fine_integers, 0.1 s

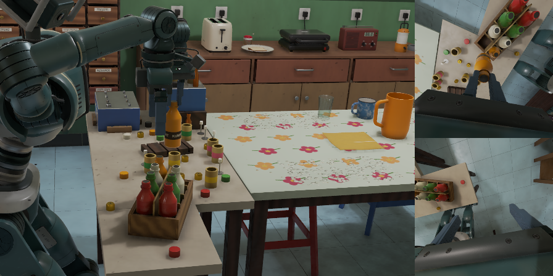R 306 -371 429, 0 0 -100, 0 -100 0, 110. L 418 123 317, -1 0 -100, -98 -20 1, 23. Base. Camera 157 -1558 838, 20 91 -35, 98 -20 5
30573,-37075,42877,31408,2,0,11000,41783,12307,31720,24277,-19858,-206,2282,0,0,0

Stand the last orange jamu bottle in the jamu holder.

30589,-37090,42874,31419,2,0,11000,43188,8629,29795,24278,-19867,-133,0,-9,-3,1
